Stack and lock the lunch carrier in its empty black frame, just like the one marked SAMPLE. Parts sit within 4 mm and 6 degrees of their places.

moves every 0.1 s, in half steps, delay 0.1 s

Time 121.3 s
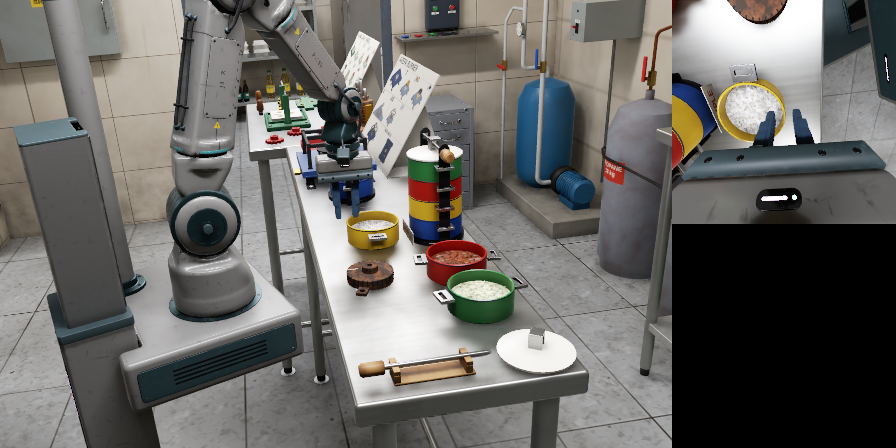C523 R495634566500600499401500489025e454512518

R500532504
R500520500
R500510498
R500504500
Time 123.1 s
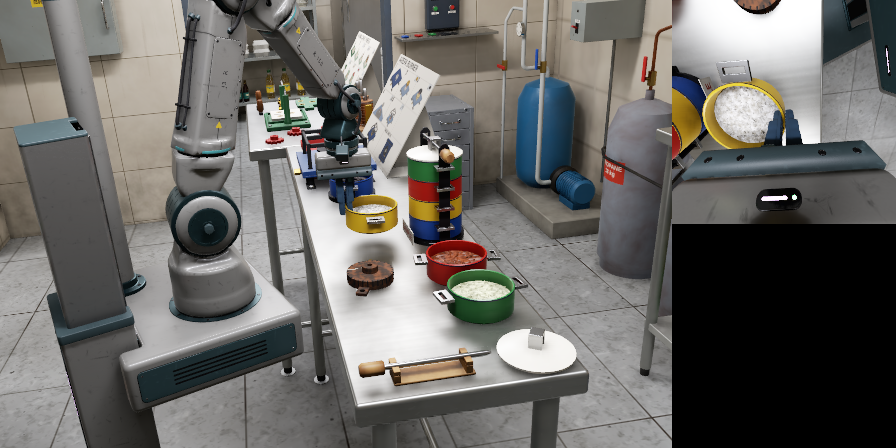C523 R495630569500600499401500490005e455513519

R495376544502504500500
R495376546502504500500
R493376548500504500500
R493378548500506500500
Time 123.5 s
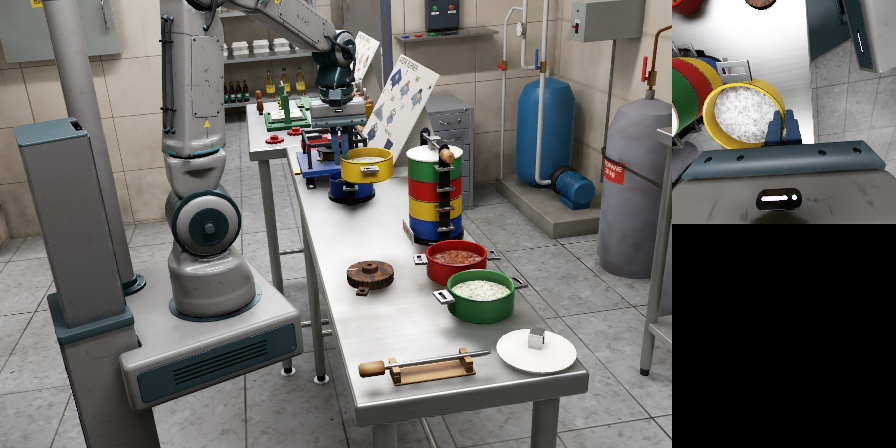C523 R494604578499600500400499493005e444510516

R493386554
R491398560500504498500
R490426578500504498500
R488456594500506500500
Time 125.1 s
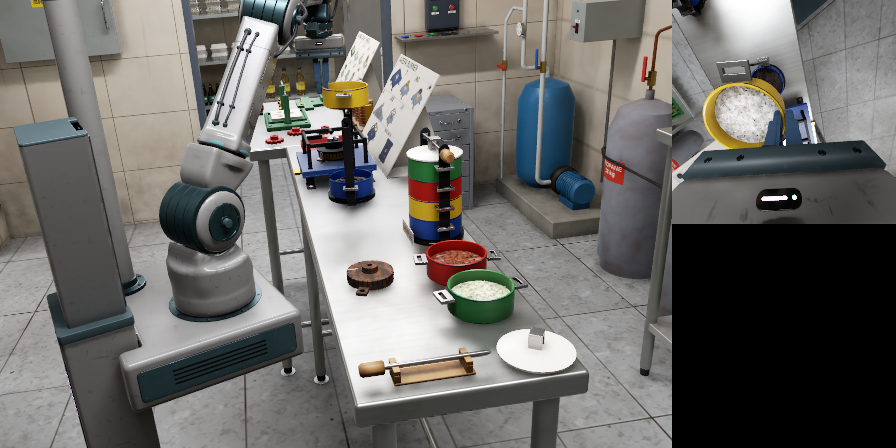C523 R484582640499600500400499503005e468528554

hold
hold
R500502500500500498500
R500510498
R500526498e510502498
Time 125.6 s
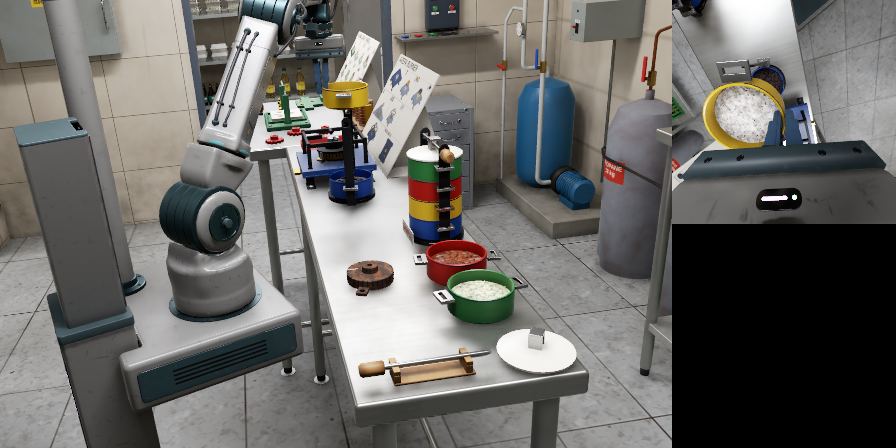C523 R484582640500600500400500503005e468528554

R502538496500498498500e512502496
R502546498e508502500
R500548498
R500552498
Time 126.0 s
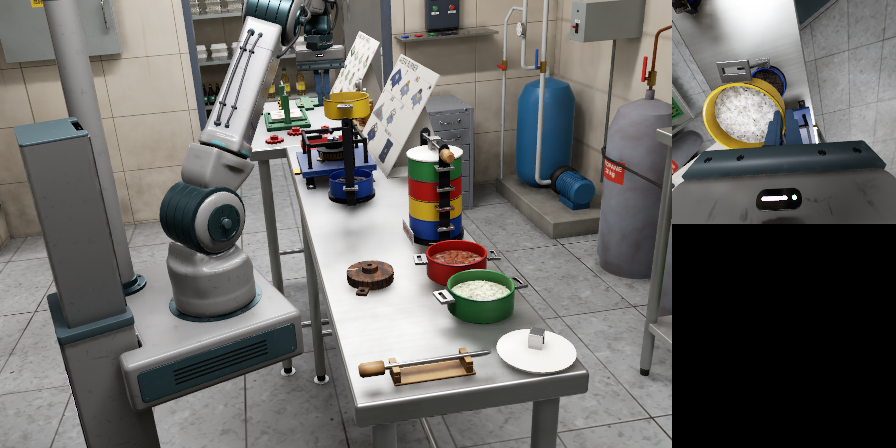C523 R485590640501600500400501502005e470529553

R502556498
R502564498
R500572498
R500580498
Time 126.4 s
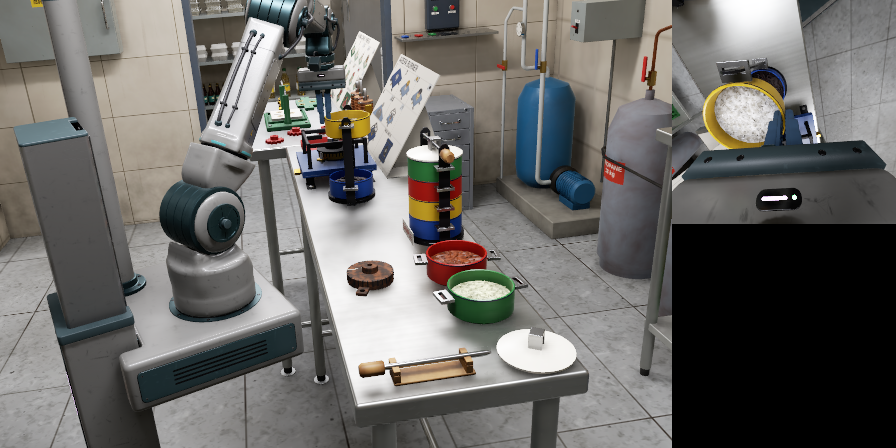C523 R485602640501600500400501502005e471530554

R500582500
R500578500
R500568498
R500550498
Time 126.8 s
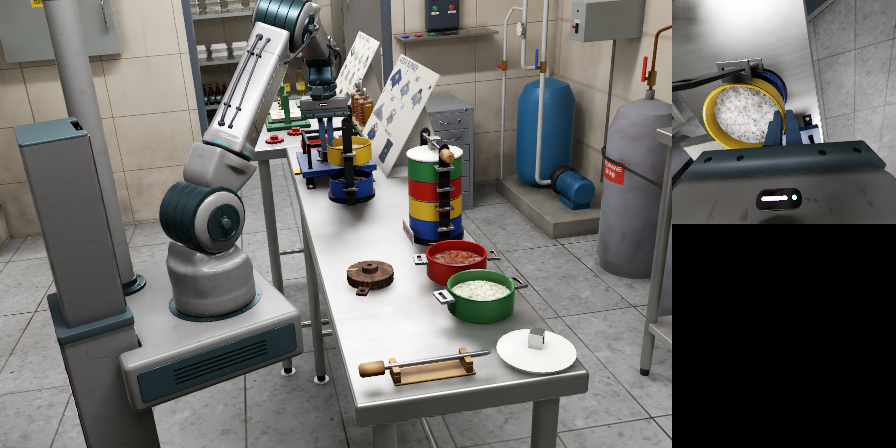C523 R485619640501600500400501502005e474533557

R500534498
R500518500
R500508500
R500502500
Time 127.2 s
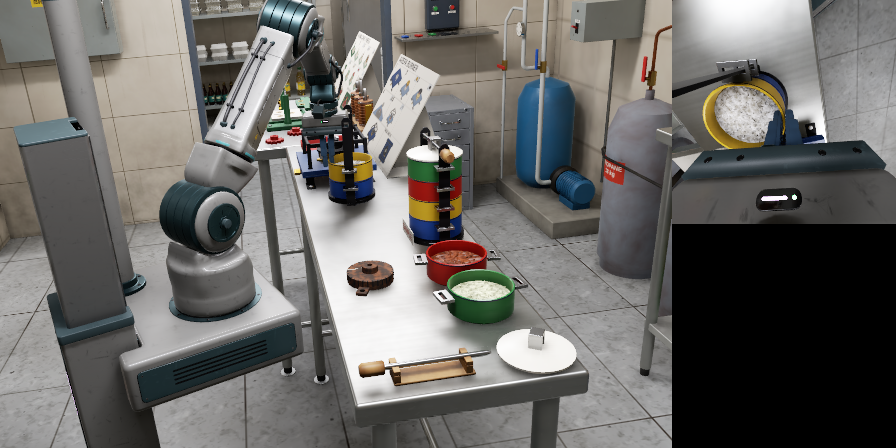C523 R485628640501600500400501502005e475535559

hold
hold
R500498500
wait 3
R500500500500500500520
hold
hold
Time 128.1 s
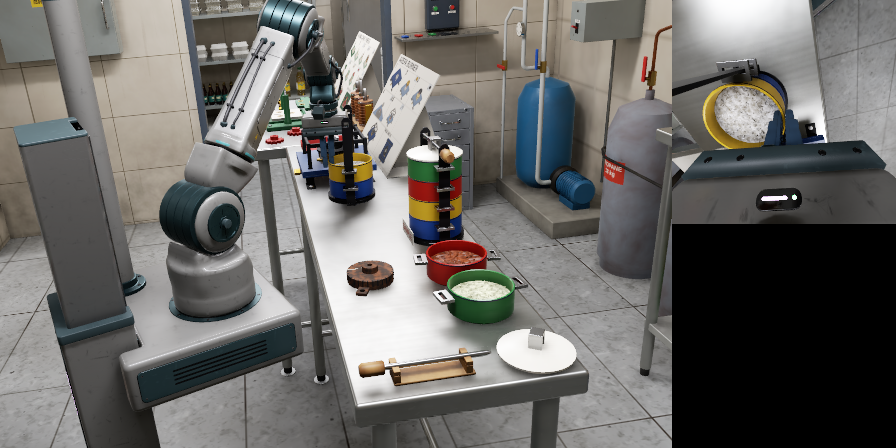C523 R485628640501600500400501502005e475535559

hold
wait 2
R500492498
R500482498
R500462500500502500500
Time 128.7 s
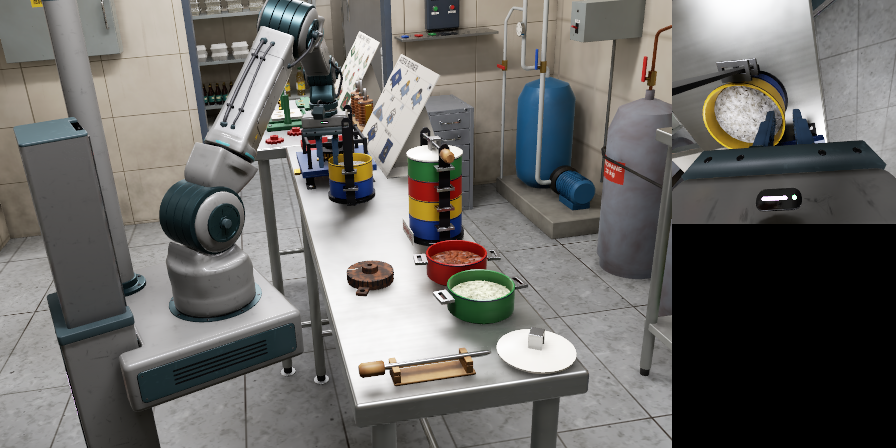C523 R485628640501600500400501502025e475535559

R500440500500506500500
R500414500500514500500
R500396500500520500500
R500384500500524500500
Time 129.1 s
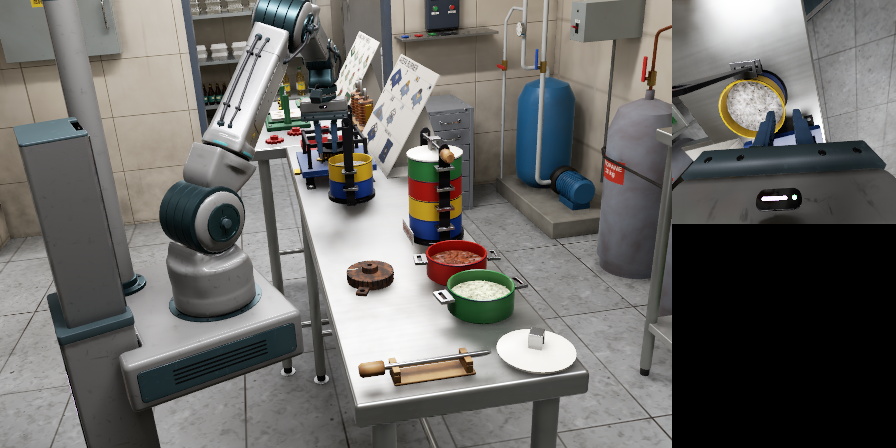C523 R485616640501600500400501507025e472532556

R502382496498528500497
R508396480498530500500
R517420462500530500500
R528452433500530500500
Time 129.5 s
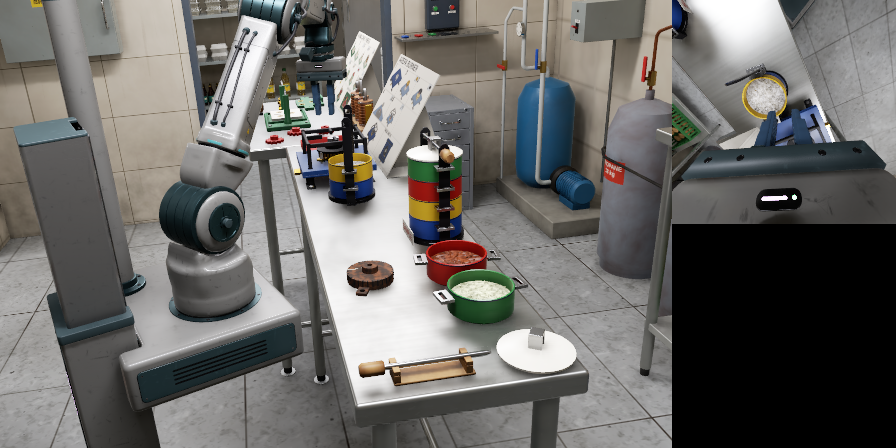C523 R485593638501600499403501526022e468527553

R540480411500532500500
R545500395500532500500
R547508387500530502500
R549512383500530502500
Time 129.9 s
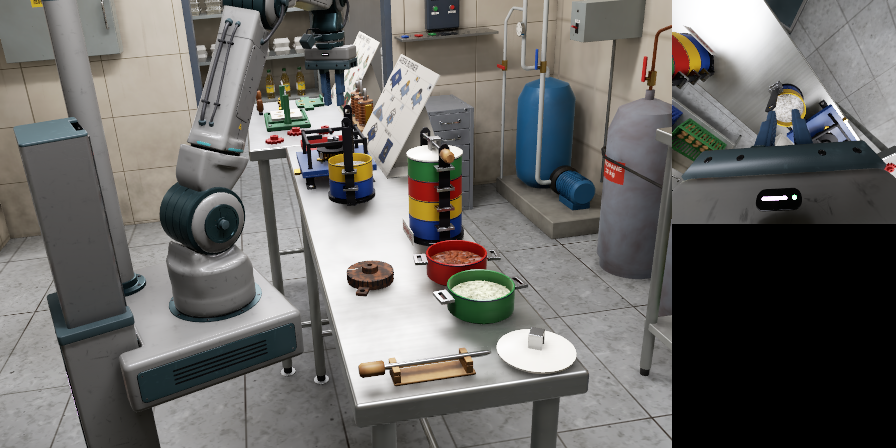C523 R492587622501600500412501547022e463520539

R551514383500530500497
R551514383498530500500
R549514385498530500500
R549518385500530500500
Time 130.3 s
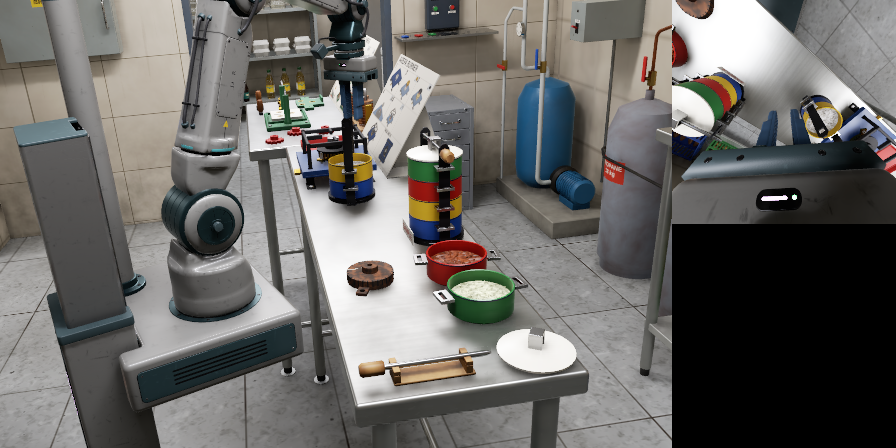C523 R503590598500600500424500565019e456514525

R549520385500530500500
R549526387500532500500
R547534389498532500500
R545542389498530500500
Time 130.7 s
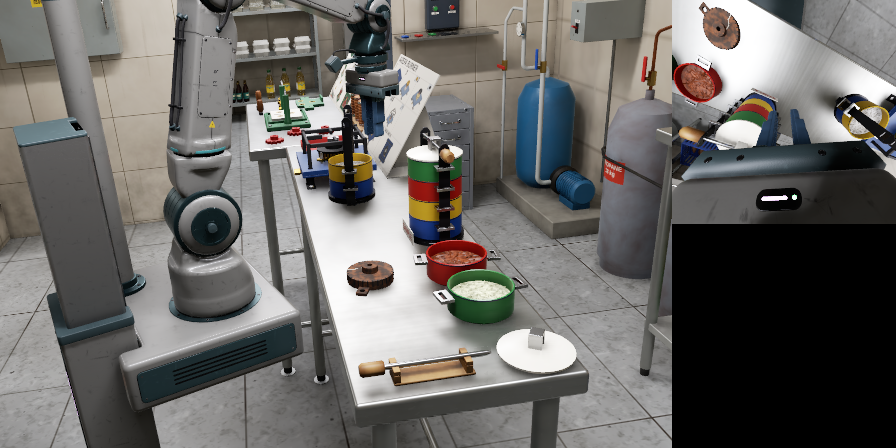C523 R513594574500600500440500580019e450511517

R545548391500530500497
R547550393500530500497
R547550393498530500500
R545550393498530498500
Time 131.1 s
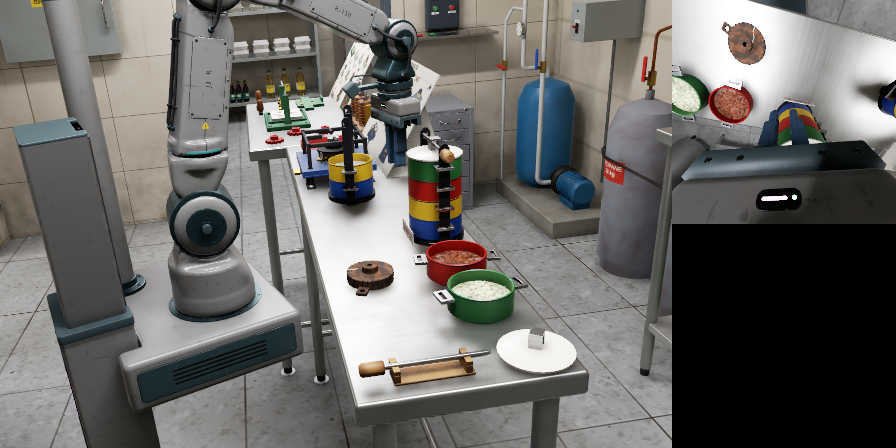C523 R523603552499600500459499591016e451511514

R545550391500530498500
R545550391500530498500
R545550393500530500500
R542544405498528500500
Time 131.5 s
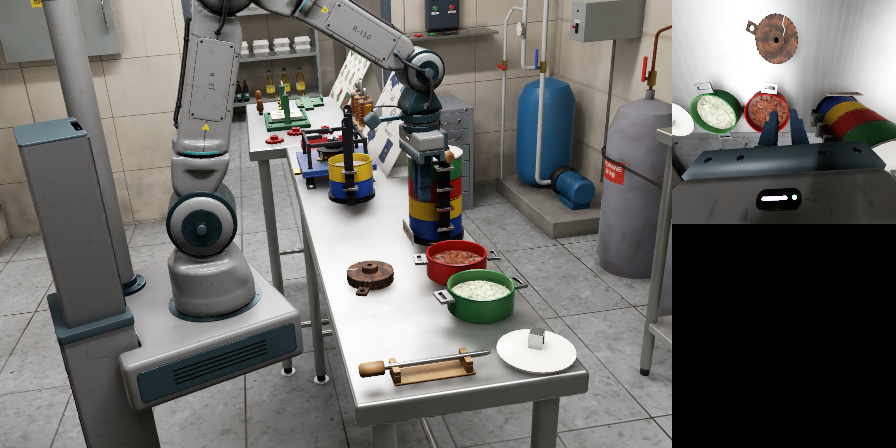C523 R532614529500600500479500598016e458512512

R536538419498524500500
R525526441500518498500
R515516464500510498500
R508506482
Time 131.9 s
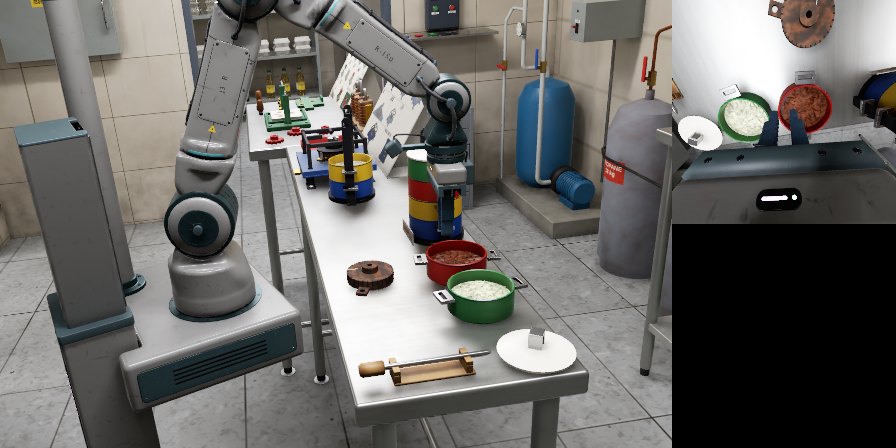C523 R540622512500600500496500600016e466515509

R504502494500502500500
R500500500
hold
hold
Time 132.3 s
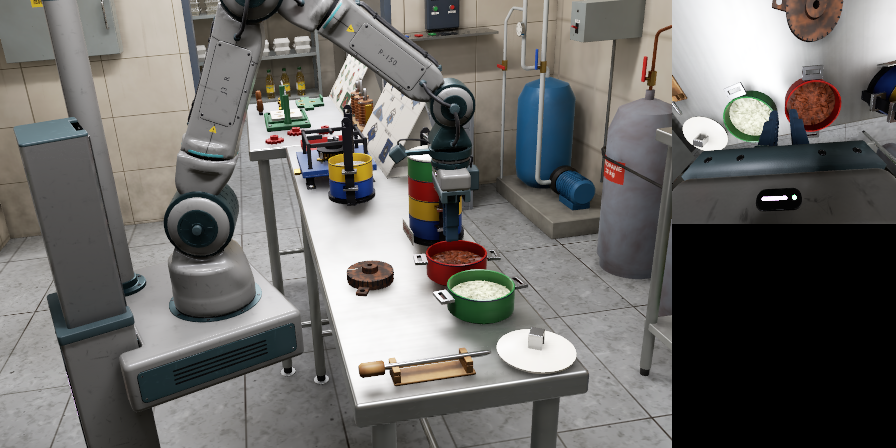C523 R541623510500600500499500600016e468515509

hold
hold
R504508500
R510520500
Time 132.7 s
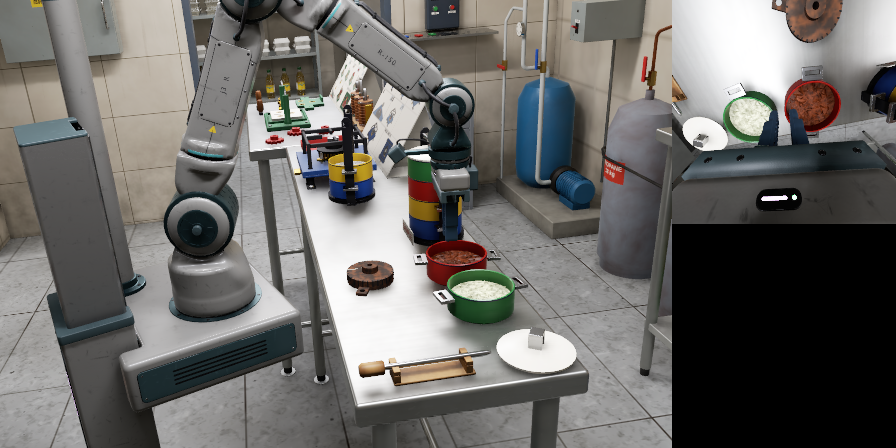C523 R540623510500600500499500600016e467515509

R518536502e534512495
R520548502e542518495
R518554500e546520497
R514554500
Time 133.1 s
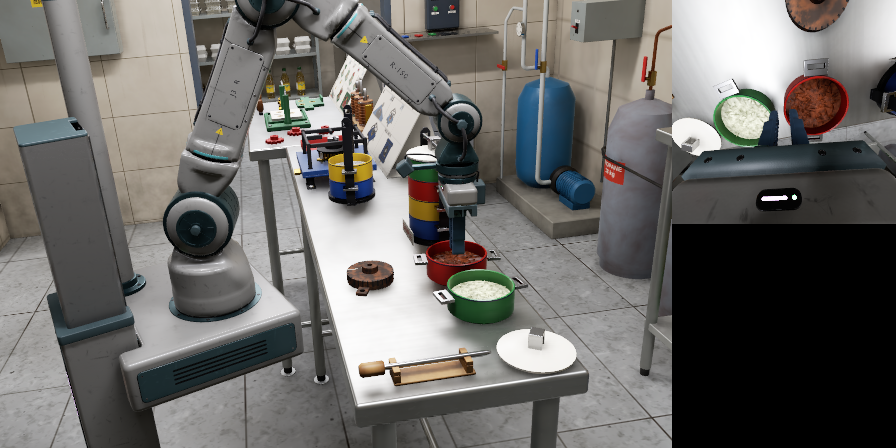C523 R544631510500600500499500600016e474518508

R508546500
R502534500
R500520500
R500510500
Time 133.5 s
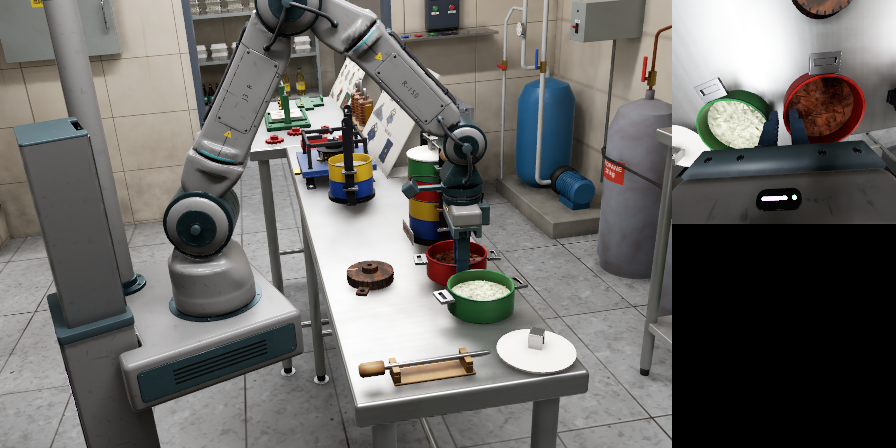C523 R545640510500600500499500600016e481521508

hold
hold
R500500500498500500485
hold
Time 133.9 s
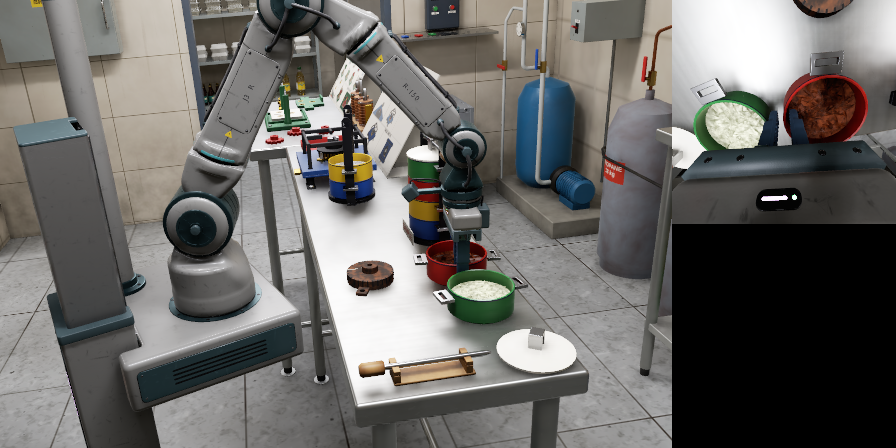C523 R545640510500600500499500600014e482521508

hold
hold
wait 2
R500492500500498500500
R500478500
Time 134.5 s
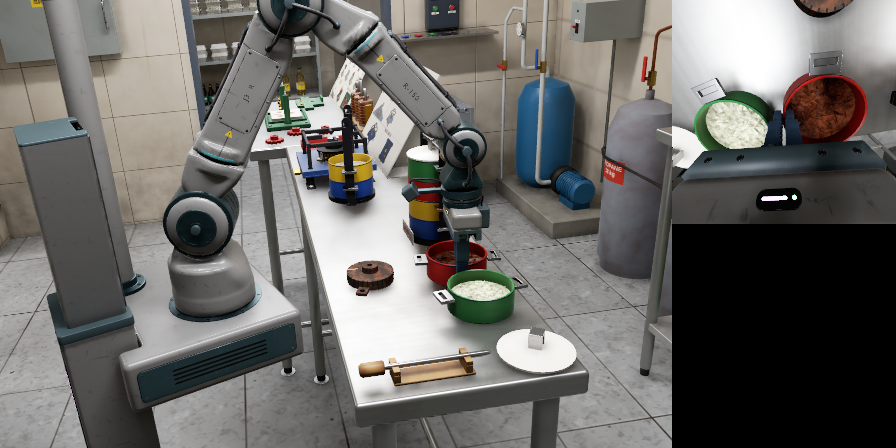C523 R545640510500600500499500600005e482521509

R500452500500494500500
R500426500502488500500
R500398500502482500500
R500382500500478500500
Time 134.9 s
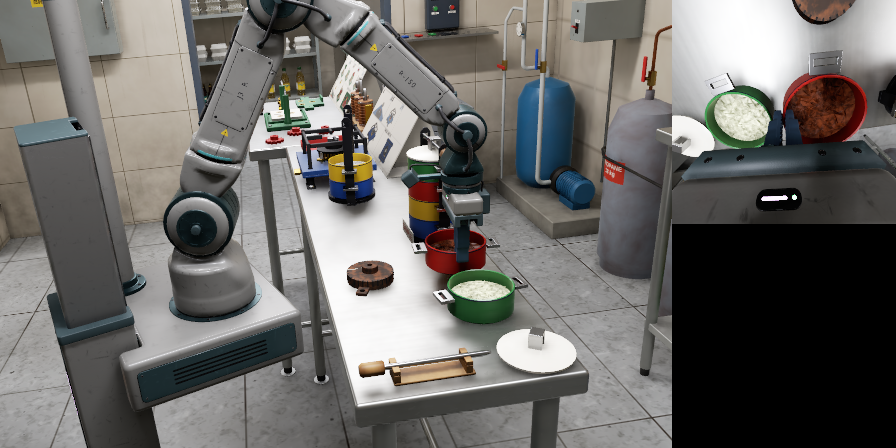C523 R545632510500600500494500600005e476519508

R500374502500474500500
R500370502500472500500
R502368500502470500500
R500372502502470500500
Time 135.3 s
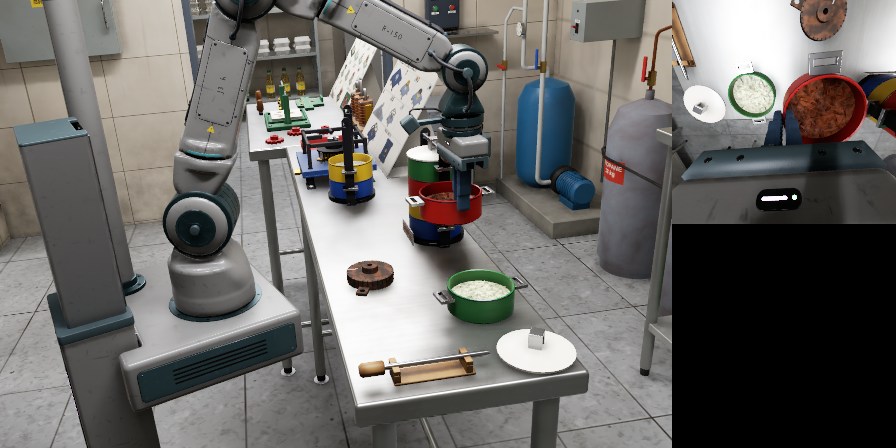C523 R545607510500600499476501597005e464514508

R496384512500472500500
R493400530500472500500
R487426556500470500500
R480454581500470502500
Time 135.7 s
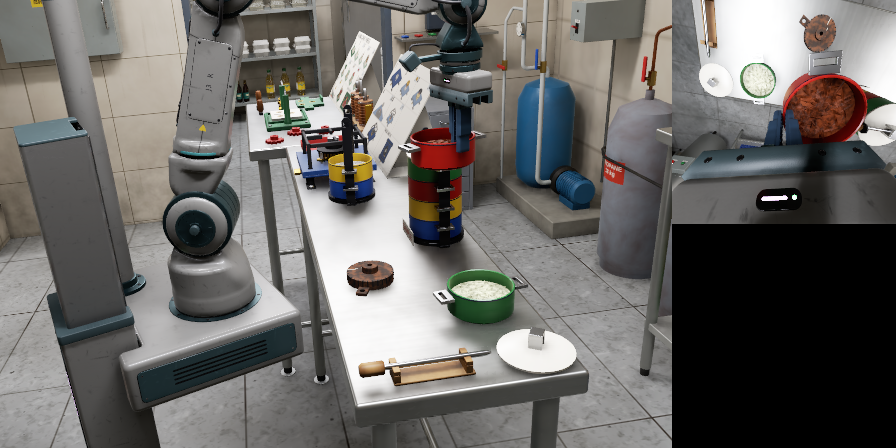C523 R545582513500600500456501590005e457512508

R473478605500472502500
R469492619502472500500
R467498627502470500500
R467500627502470500500
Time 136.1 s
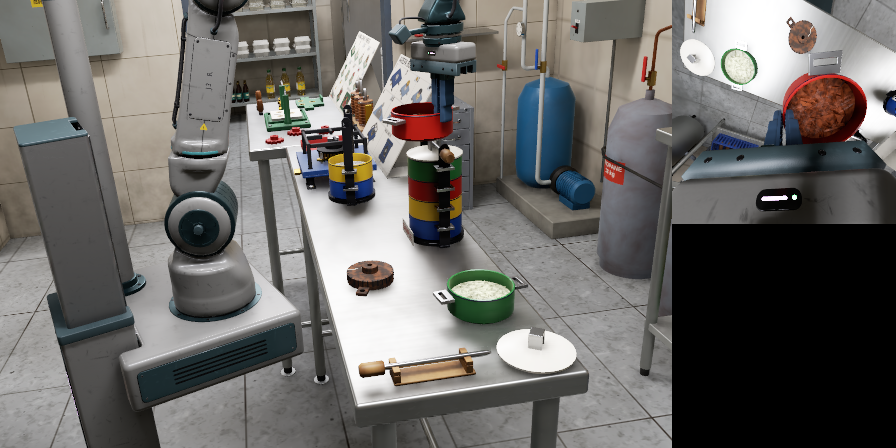C523 R540576533500600499438501579005e455512511

R467500627500470502500
R467500625500472502500
R467498625502472500500
R467498625502470500500
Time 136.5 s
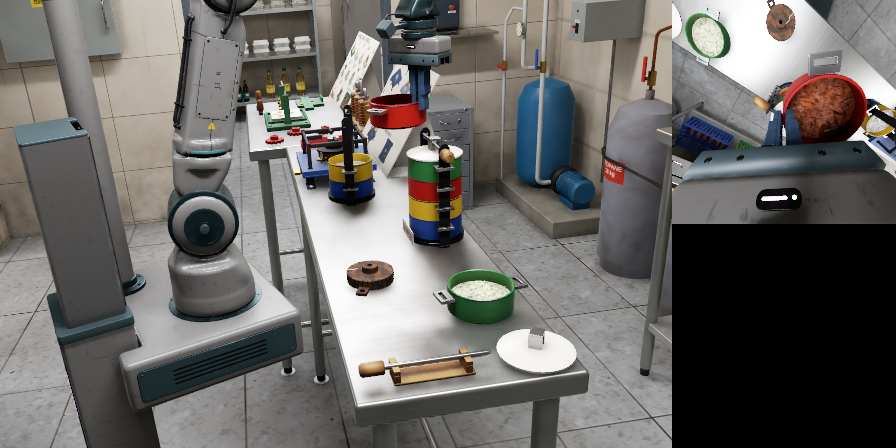C523 R533576559500600499423501564005e457512516

R467498625502470500500
R467500625502470502500
R467502625502470502500
R467504625500470500500
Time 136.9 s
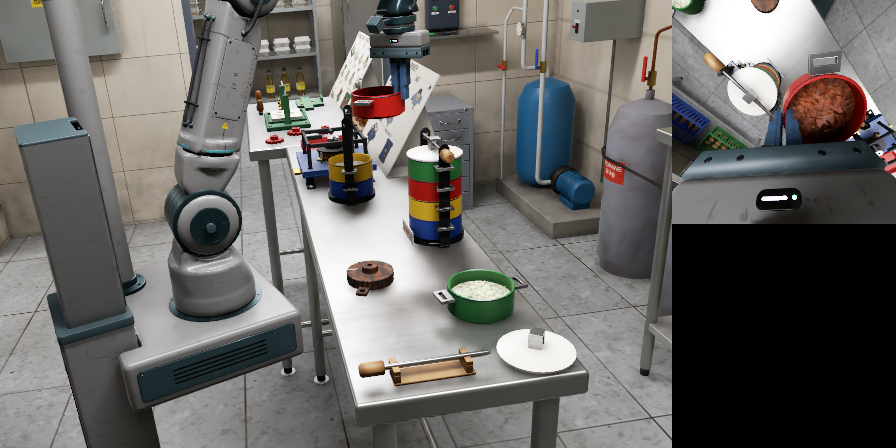C523 R526577585501600499411501546005e463515523

R467508625500472500500
R465510625502472502500e546540569
R467514623502472502500
R469516621502470500500
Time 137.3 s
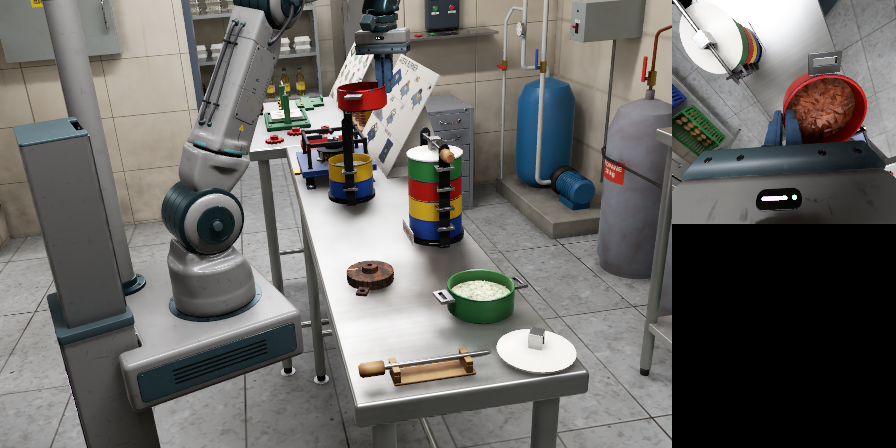C523 R519578611500600499404501527005e472522537

R469516611500472500500
R472512595500478500500
R482508566502484500500
R489504542502490500500
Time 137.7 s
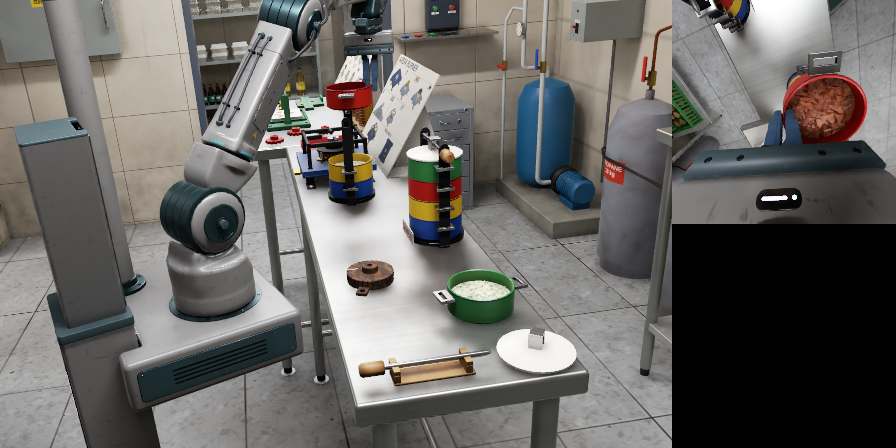C523 R513581634501600499400501508005e477533554

R494500518
hold
R500498498500500502500
hold
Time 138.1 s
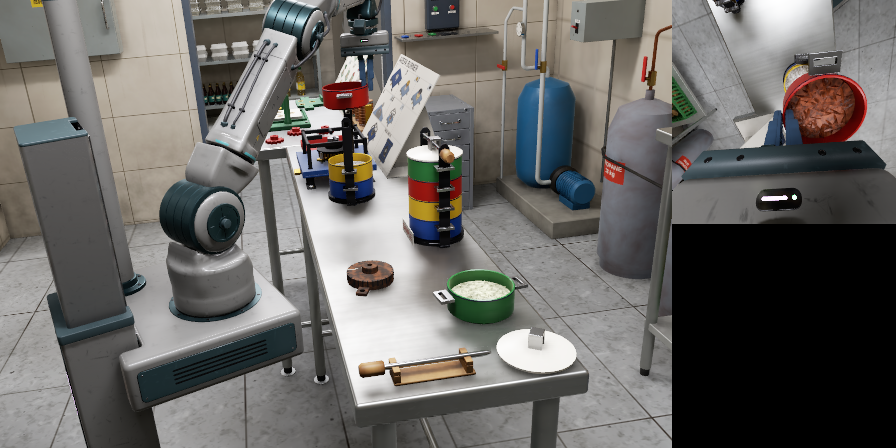C523 R511582640501600500400501504005e477537559

hold
hold
R500504498
R500512498502500502500
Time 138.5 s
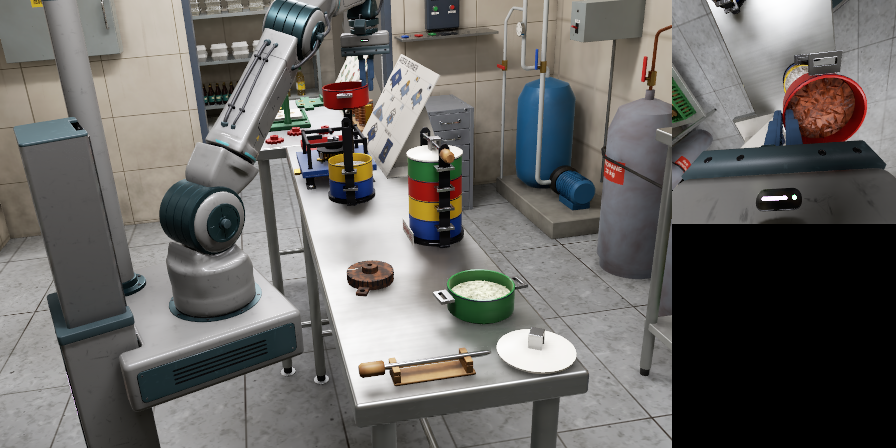C523 R511582639501600500400501503005e478537559

R500524498502502504500
R500536498
R500546498
R500550498
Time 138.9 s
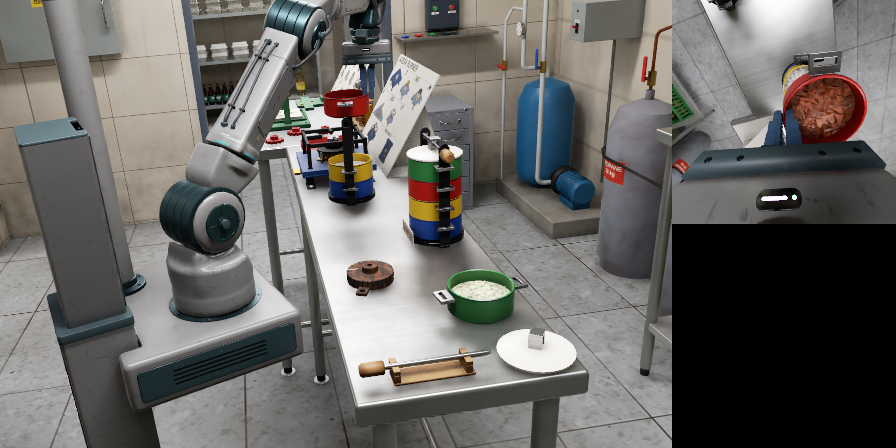C523 R511588639499600500400499504005e478536558

R500550498
R500552498
R500560500
R498568500
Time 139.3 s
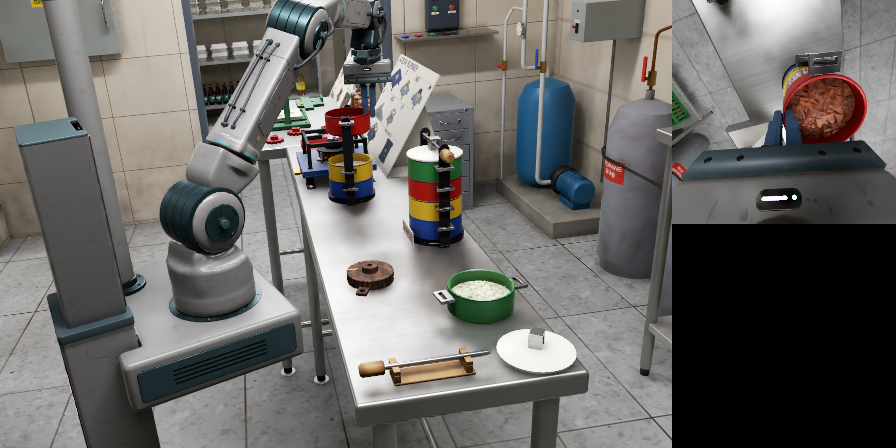C523 R511600639499600500400499504005e479536557

R498568500
R500562498
R500546498
R500534498
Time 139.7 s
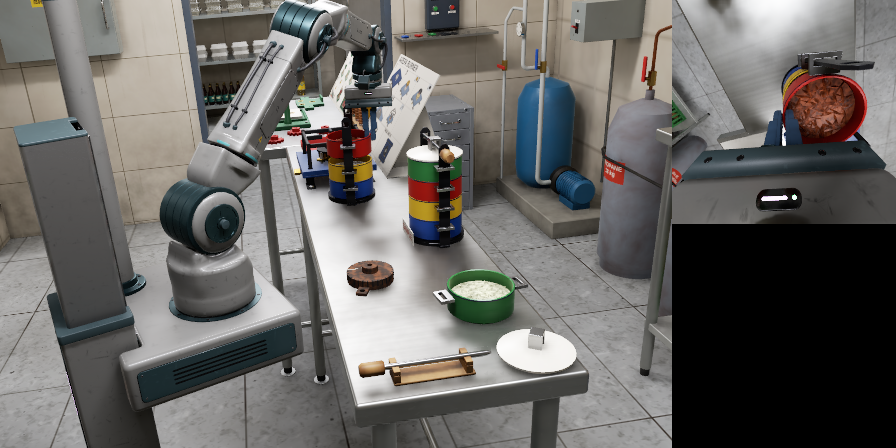C523 R511614639499600500400499504005e481538558

R500518500
R500508498
R500502500
hold
hold
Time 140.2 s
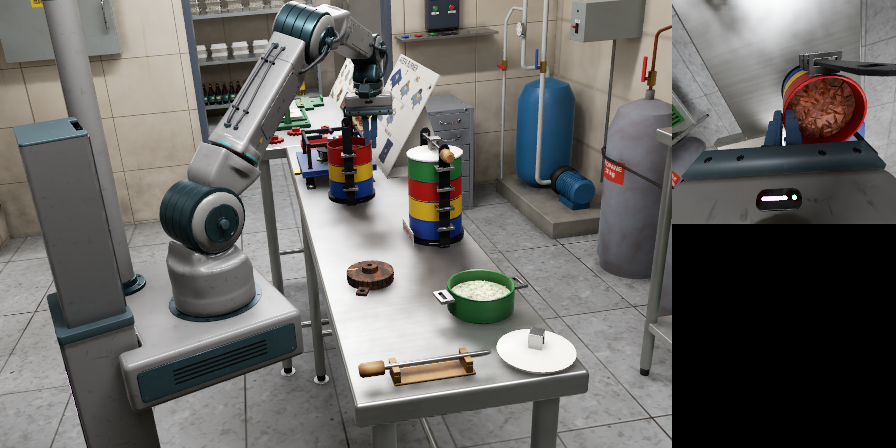C523 R511617639499600500400499504005e482539558

R500498500
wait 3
R500500500500500500520
hold
hold
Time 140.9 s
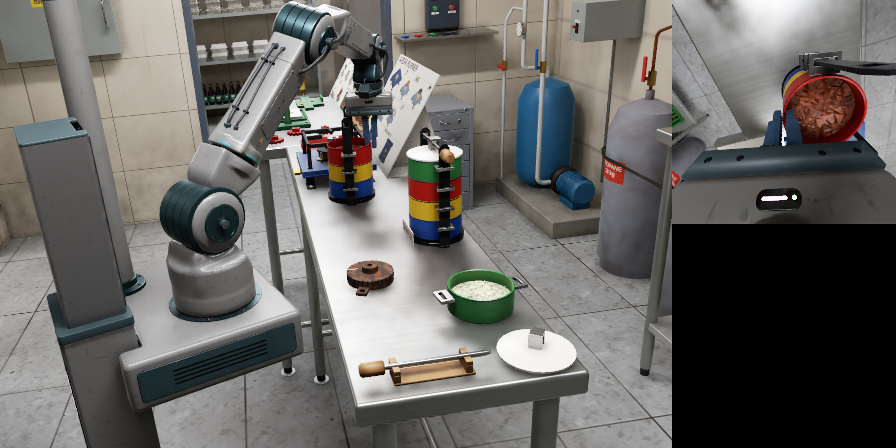C523 R511617639499600500400499504020e482539558

hold
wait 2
R500492498
R500482498
R500458498500502500500
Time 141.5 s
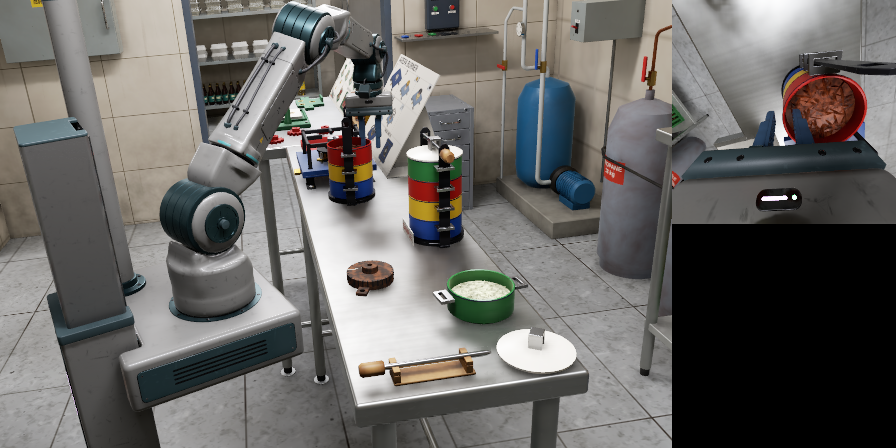C523 R511617639499600500400499504025e482539558

R500440496500506500500
R504426482500514500500
R509424462500520500500
R516434432500524500500
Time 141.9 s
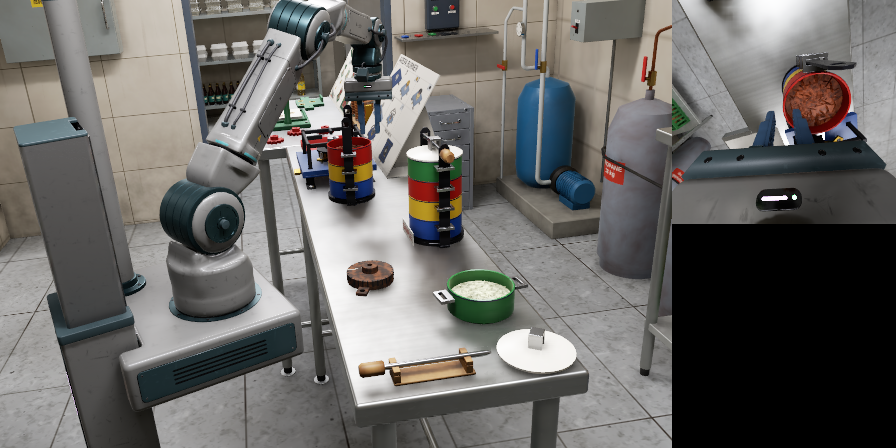C523 R511606638499600500400499509025e480536556

R522452405500526500500
R525468385500528500500
R527476373500528500500
R529480369498530500500
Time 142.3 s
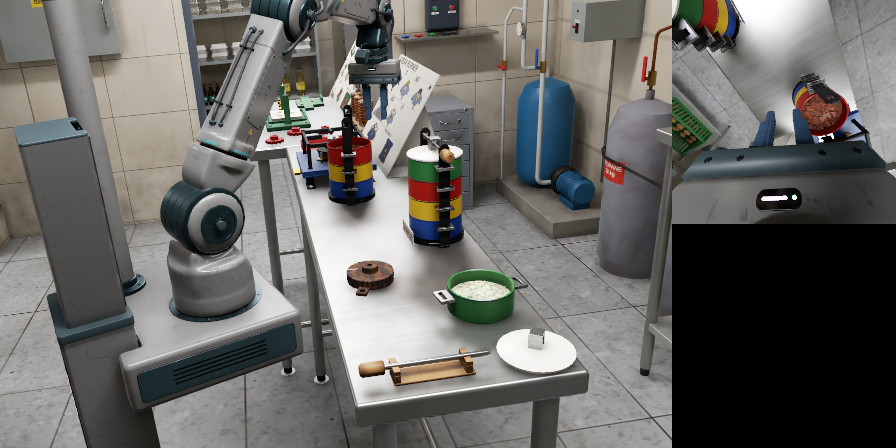C523 R516595620500600501404499527025e475525542

R529480369498530502500
R529482371498530502500
R531482369500528500500
R529482367500528500500
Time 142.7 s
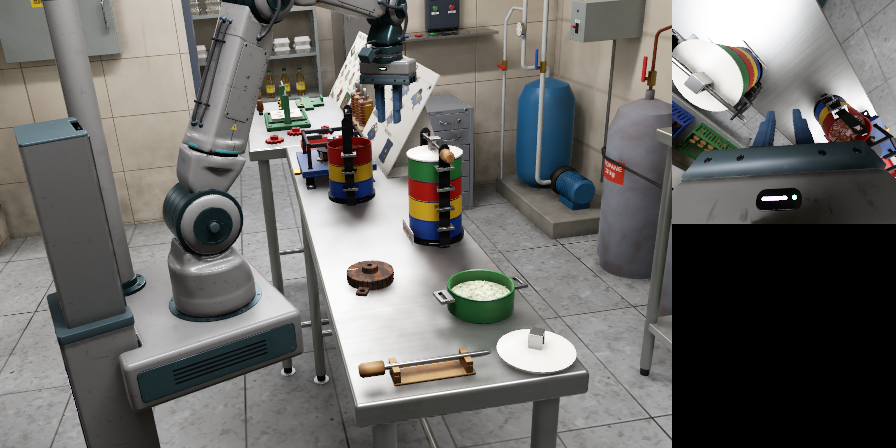C523 R522591593499600501412499547025e466517527

R529482369498528500500
R529482369498530500500
R529484371498530500500
R529494373498528500500
